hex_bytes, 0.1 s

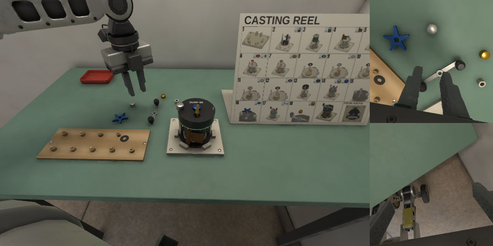R 465 129 121, 0 100 0, 93 0 -37, 110. L -143 260 400, 0 100 0, 78 0 63, 26. Base. Head 22 45. Camera 1203, 0 71 70, 100 0 0

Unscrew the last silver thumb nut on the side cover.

80080080080080080000074285C7947FE801A92C31800800800800800
